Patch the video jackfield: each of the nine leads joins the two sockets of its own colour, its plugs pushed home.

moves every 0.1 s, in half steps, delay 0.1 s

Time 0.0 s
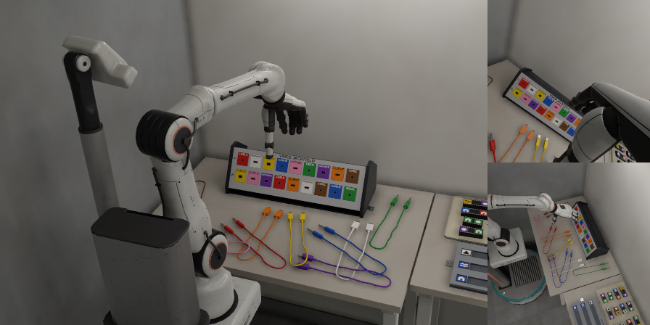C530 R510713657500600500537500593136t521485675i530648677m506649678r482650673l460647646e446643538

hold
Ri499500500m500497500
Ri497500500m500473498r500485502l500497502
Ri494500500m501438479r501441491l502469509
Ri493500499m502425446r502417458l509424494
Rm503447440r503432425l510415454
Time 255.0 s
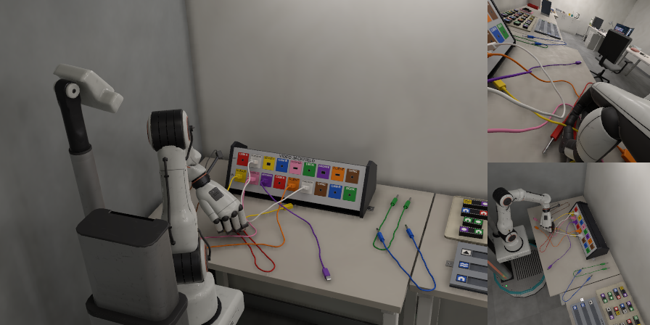C530 R472791654518597515562500422000t525556655i527574657m509562597r486558586l470557578e440665588

R493486495m500500496r500501496l500501497
R486480491m500501496l500501497
R474476484502500501500r499502498
R462476476504500501500m500502498r499502498
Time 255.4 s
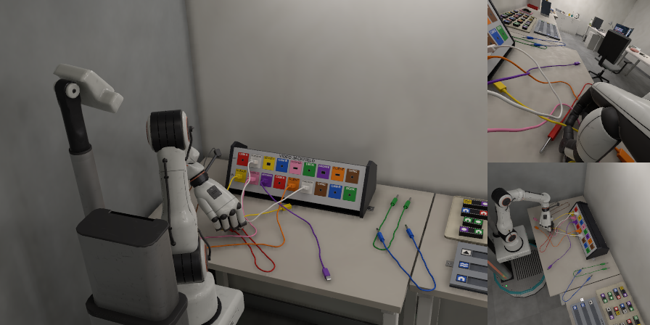C530 R470789653518597515563500422000t525556655i527574657m509562591r486559581l469559574e440664585

R450476472503500503500
R443476469504500506500m500501499r500501499
R438472476508500507500r500501499
R436466484508500507500
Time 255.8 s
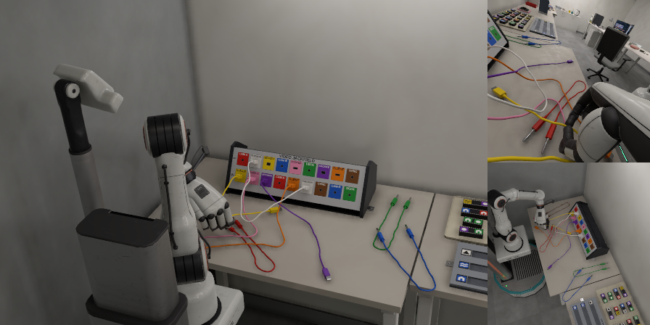C530 R459783648516597518563504422000t525556655i527574657m509564589r486560580l469559572e440663575

R436458496509500510500
R437452510509500512500
R440446521509498512500
R441442528511496510500
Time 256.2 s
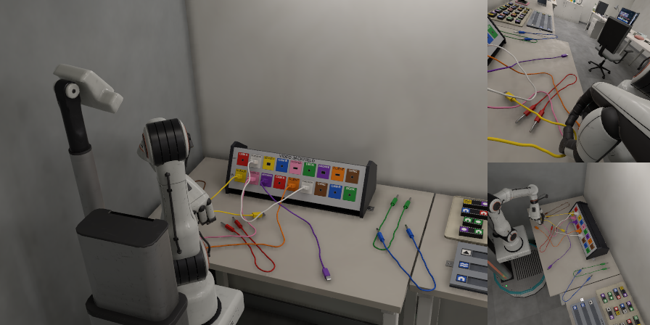C530 R445774647511596525562513423000t525556655i527574657m509564589r486561580l469559572e441662566

R452438534511492510500
R463434540509486512500
R473430548507480511500
R482430551507478509500
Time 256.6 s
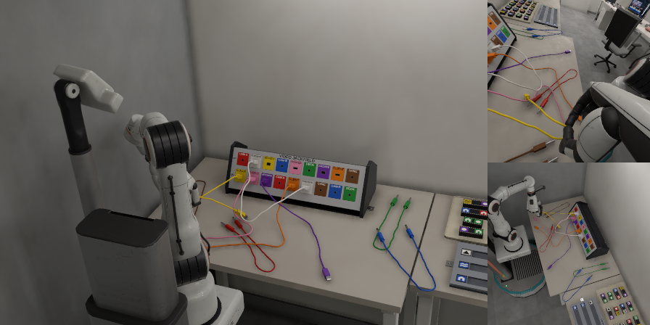C530 R433761654502595533565523428000t525556655i527574657m509564589r486561580l469559572e442662563

R492430552508474507500
R499432552508472507500
R509434552506468506500
R518436551505464504500
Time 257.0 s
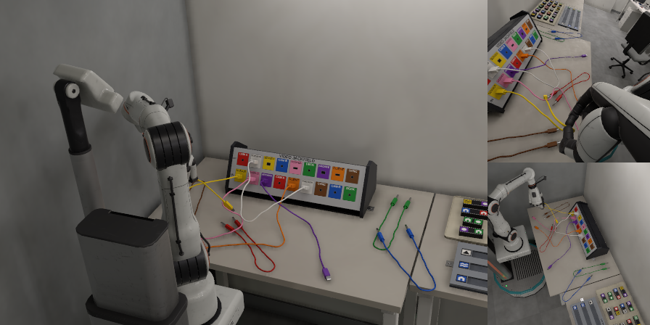C530 R430746666490593536576531443000t525556655i527574657m509564589r486561580l469559572e443662562

R522442546505466504500
R521448541504470501500
R517462531504478501500
R510476519504486501500
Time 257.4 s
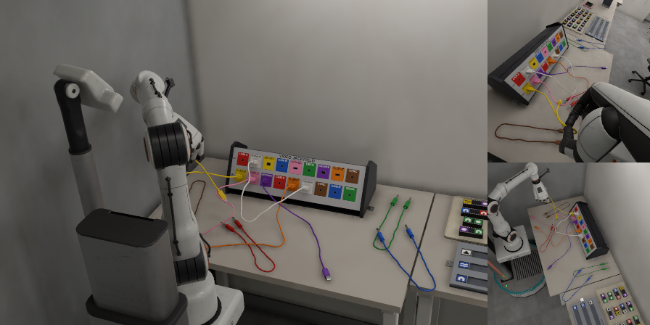C530 R433733676478592534587534464000t525556655i527574657m509564589r486561580l469559572e442662562

R506488508
hold
R501500498
hold
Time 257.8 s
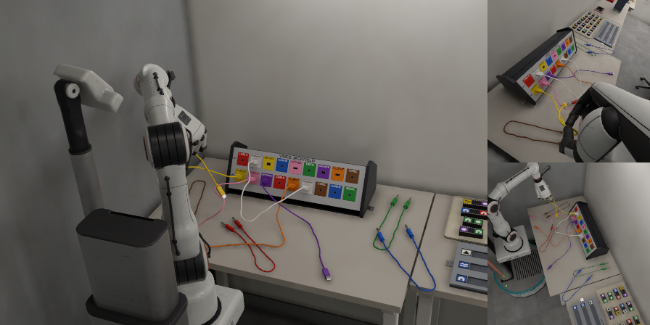C530 R434730679475591533589535470000t525556655i527574657m509564589r486561580l469559572e442662563

hold
hold
hold
hold
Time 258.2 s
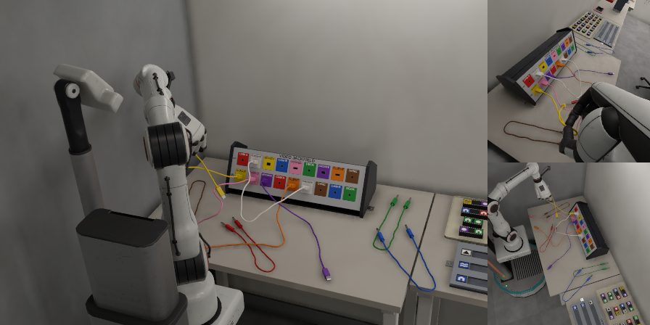C530 R434730679475591534589535470000t525556655i527574657m509564589r486561580l469559572e442662562

hold
hold
hold
hold
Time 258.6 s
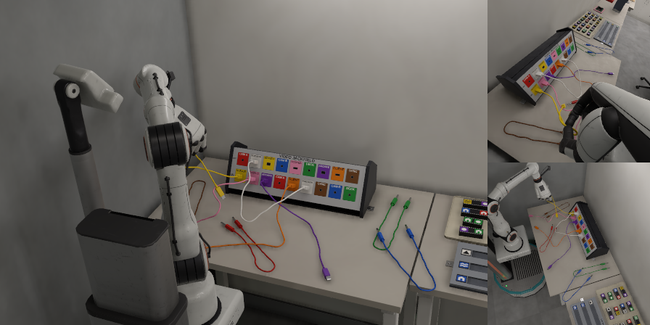C530 R434730679475591534589535470000t525556655i527574657m509564589r486561580l469559572e442662562

hold
hold
hold
hold
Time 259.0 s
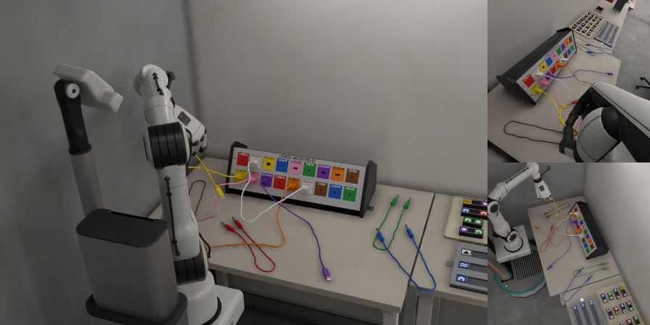C530 R434730679475591534589535470000t525556655i527574657m509564589r486561580l469559572e442662562

hold
hold
hold
hold
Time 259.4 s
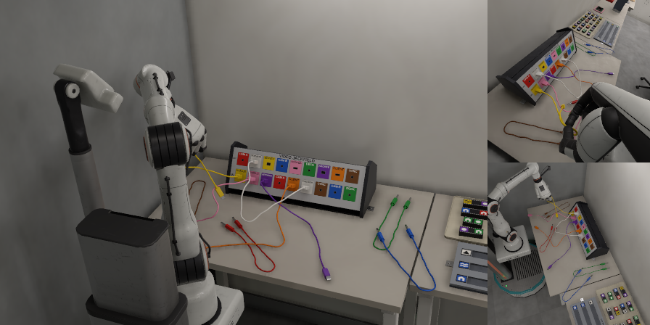C530 R434730679475591534589535470000t525556655i527574657m509564589r486561580l469559572e442662562

hold
hold
hold
hold
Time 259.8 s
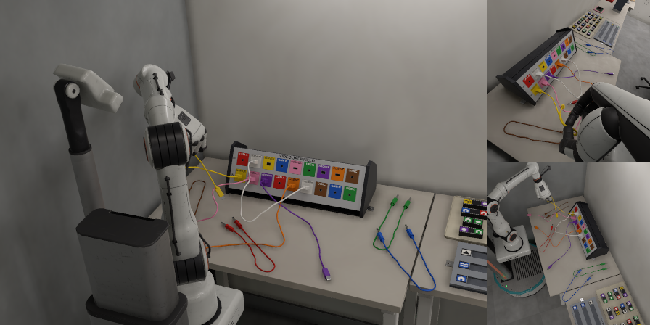C530 R434730679475591534589535470000t525556655i527574657m509564589r486561580l469559572e442662562

R503504499501502498500
R506512500499504497500
R509522503497510497500
R515530505498514495500
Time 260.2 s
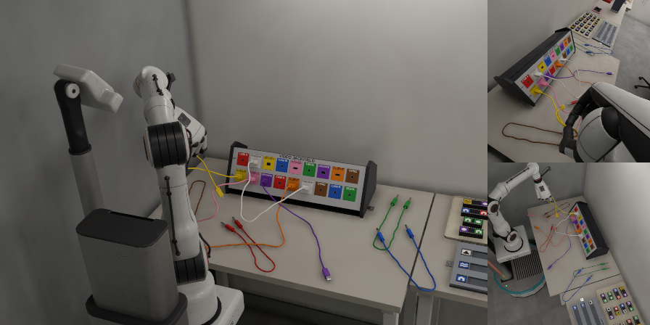C530 R435732679477591534589534468000t525556655i527574657m509564589r486561580l469559572e442662563

R520534503498518493500
R523536500496522492500
R527530495494524492500
R534524489494526492500
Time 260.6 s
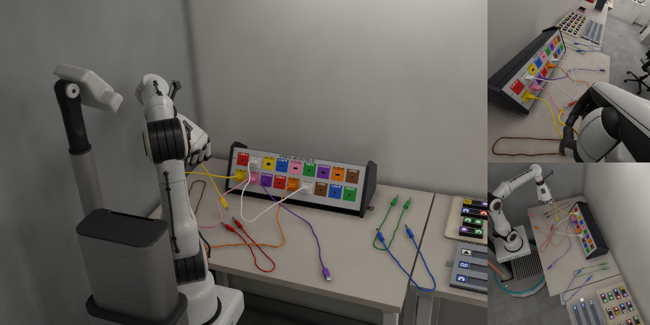C530 R440739680487593534584528454000t525556655i527574657m509564589r486561580l469559572e441662568

R538514482494530492500
R542508477493530491500
R543504475493528491500
R545500475493528491500
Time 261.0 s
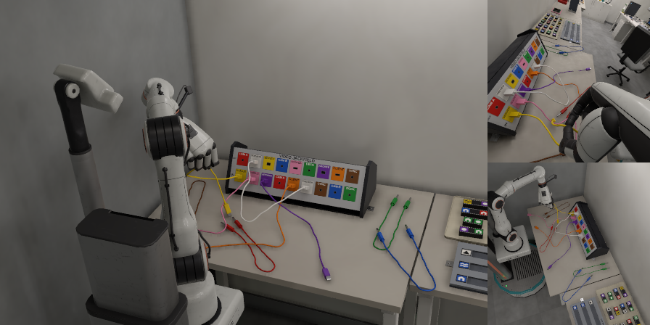C530 R449743676500595531574521436000t525556655i527574657m509564589r486561580l469559572e440662573

R545498475492526493500
R542494477494522494500
R539488480494518494500
R533480484495514496500
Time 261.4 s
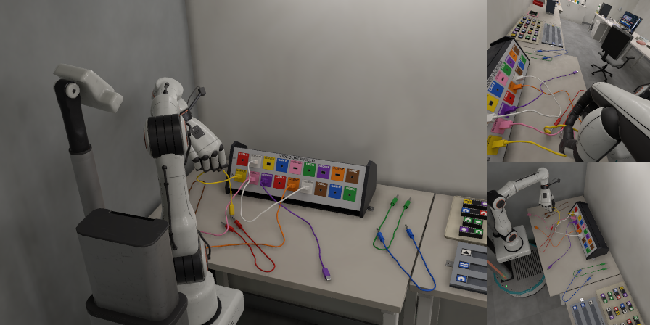C530 R460742670511596525561513422000t525556655i527574657m509564589r486561580l469559572e440663576

R522468491496510499500
R511456498
R502448507
R493444513503498499500
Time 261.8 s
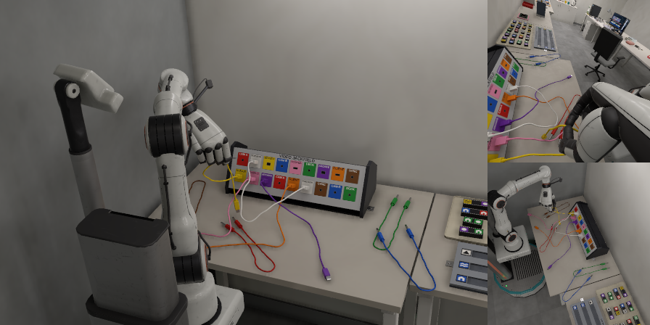C530 R463734669512597523557512419000t525556655i527574657m509564589r486561580l469559572e440663576

R487446512502496501500
R486452510502496501500
R489464507502498501500
R494478504502498501500
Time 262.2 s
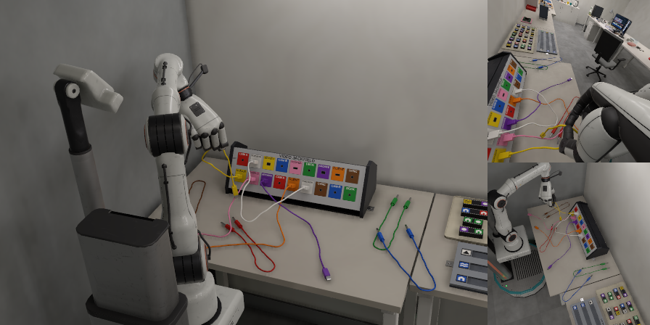C530 R460723672511596525559513420000t525556655i527574657m509564589r486561580l469559572e440663577

hold
R500496500
hold
hold
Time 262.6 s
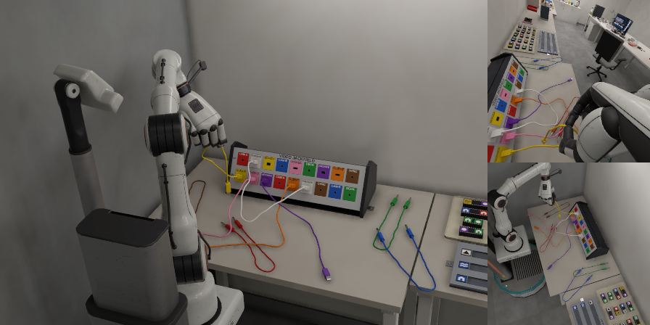C530 R460721673511596525559514421000t525556655i527574657m509564589r486561580l469559572e440663578

hold
hold
hold
hold
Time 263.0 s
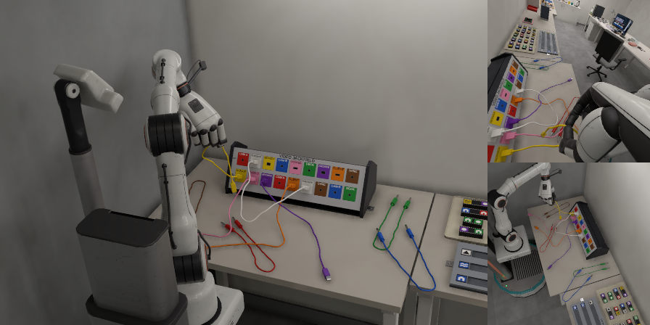C530 R460721673511596525559514421000t525556655i527574657m509564589r486561580l469559572e440663578

hold
hold
hold
hold
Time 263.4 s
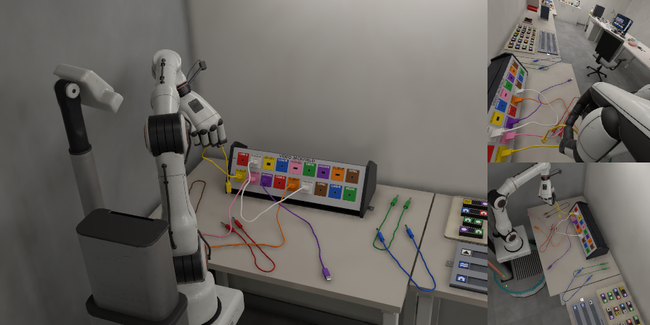C530 R460721673511596525559514421000t525556655i527574657m509564589r486561580l469559572e440663578

hold
R494502500502504501500
R483508500505510504500
R471518505507516505500
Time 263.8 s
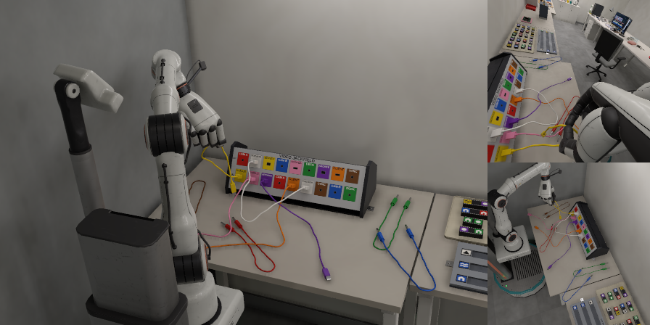C530 R458722673511596526556516419000t525556655i527574657m509564589r486561580l469559572e440663578

R462524506509520505500
R462532506511522506500
R466540505510520508500
R476546502506514508500
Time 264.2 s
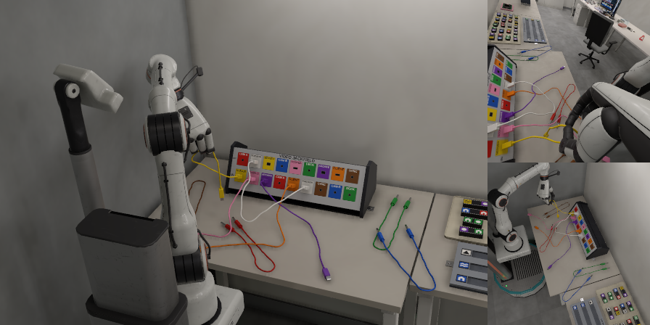C530 R450728675512594530543523413000t525556655i527574657m509564589r486561580l469559572e439663580

R488548498504508506500
R495550496504504506500
R494548498502502507500
R488544498503502510500
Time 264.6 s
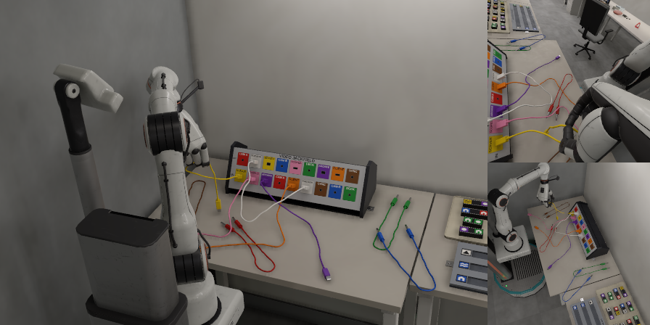C530 R447739675510594532537527411000t525556655i527574657m509564589r486561580l469559572e439663581

R477542498502502511500
R462538499504502514500
R451538500504502518500
R448540499503500520500
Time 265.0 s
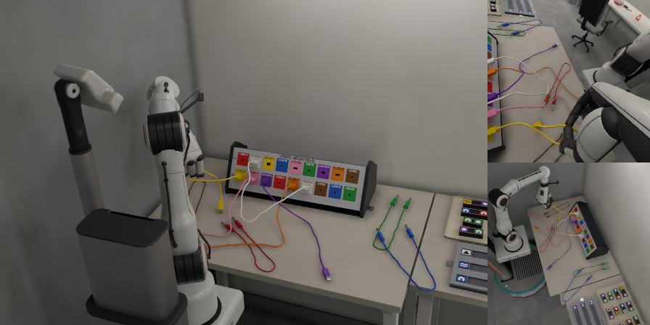C530 R438750676501594534532532411000t525556655i527574657m509564589r486561580l469559572e439664581

R448540499503498520500
R448544497503496520500
R450546497503496520500
R455546497503496520500
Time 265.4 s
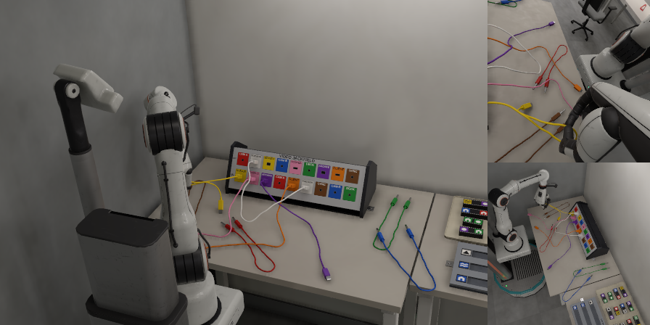C530 R427759676490593536529537412000t525556655i527574657m509564589r486561580l469559572e438664582

R456548497503496520500
R463548498503496516500
R469546498500496513500
R475544498499496510500
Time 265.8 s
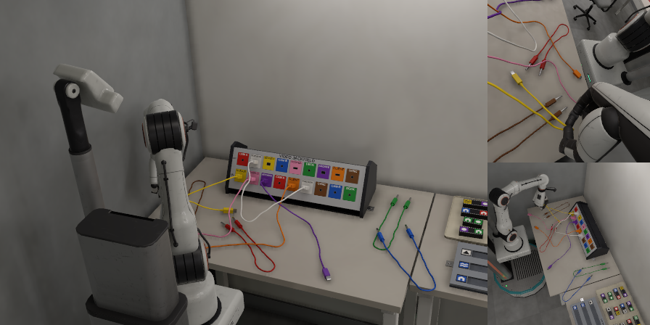C530 R418770676478590537526542413000t525556655i527574657m509564589r486561580l469559572e438664583

R482544498499496508500
R484540498500496506500
R485534499500496506500
R490522499
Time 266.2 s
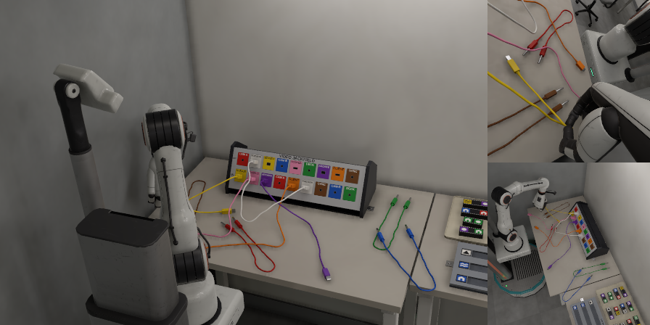C530 R413779676473590535526542413000t525556655i527574657m509564589r486561580l469559572e437665587

R494512498
R497504497
R501502498499500502500
hold
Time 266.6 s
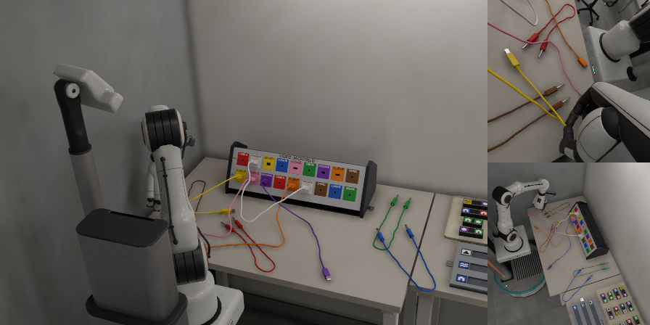C530 R411782676471589535526542413000t525556655i527574657m509564589r486561580l469559572e436665589

hold
R493500495499500504500
R485504495495502507500
R474510495492504510500
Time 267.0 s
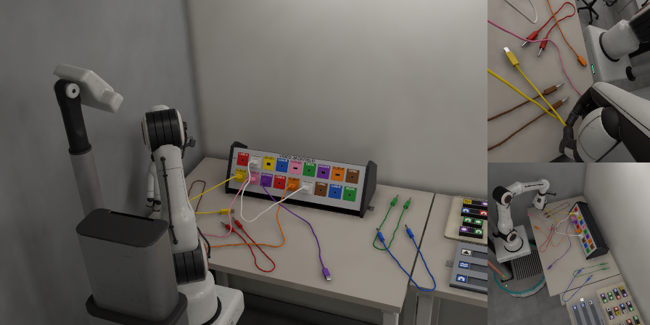C530 R410782675470589534525542413000t525556655i527574657m509564589r486561580l469559572e436666590

R468512495491504514500
R470510494492502512500
R474508491494502511500
R478506490
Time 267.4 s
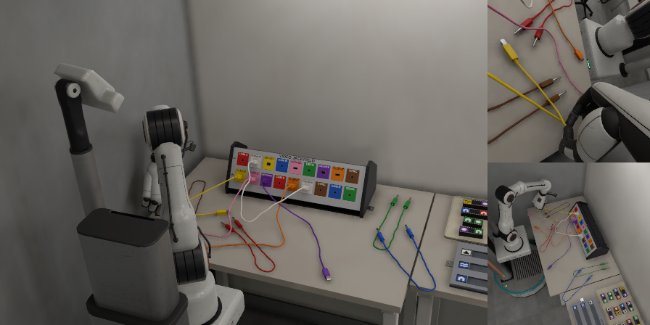C530 R406784675464589530520538410000t526556654i527572656m509564589r486561580l469559572e436667594

hold
hold
hold
hold
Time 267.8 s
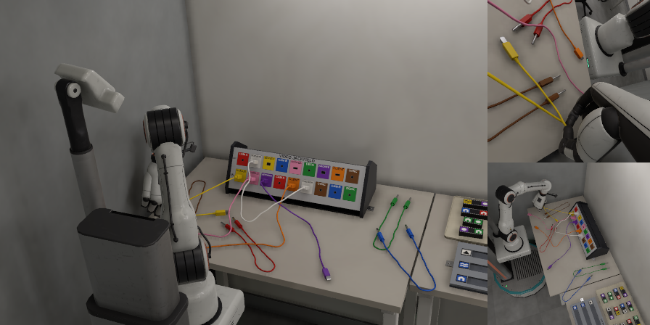C530 R405784675463588529519538410000t526556653i527572655m509564589r486561580l469559572e436667594

Rt500510497i501492496
Rt499503498i500501498m500498504r500499502l501499502
Rt498491501i498513500m500499506r500498505l501498504
Rt498486502i497520502m500499514r500497512l500498508
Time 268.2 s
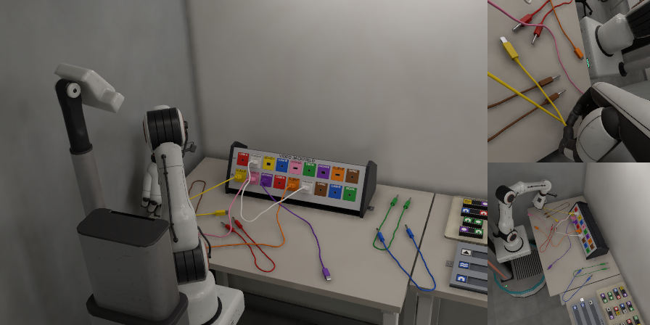C530 R405784675463588529519538410000t526555652i527573654m509563591r486560581l469558573e436667594

Rt499484504i497521504r500498511l500498506
Rt500488503i496521506r500499507
Rt500497501i496517505m499500503r500500503l501500502
Rt500501500i496515505l501500502
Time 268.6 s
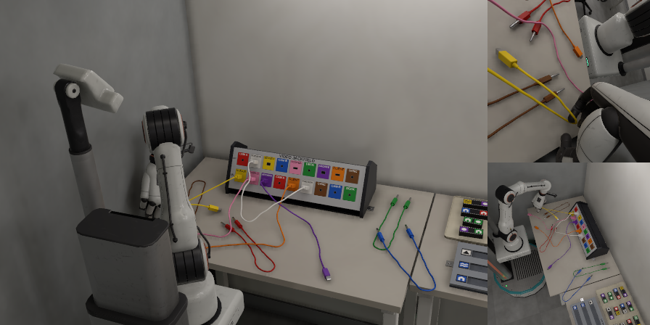C530 R404785675462588529519538410016t524539655i526590654m509562604r486557593l469556581e435667594

Rt500502499i496513504l501500502
Ri496512505m500500501l500500503
hold
Rl500500502
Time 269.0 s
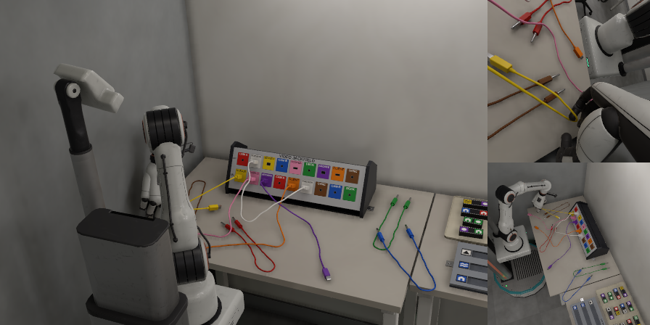C530 R404785675462588529520538410016t524541654i525593655m509562605r486557594l470556584e435667594

Ri496510505
hold
Ri496509505
Ri496509505
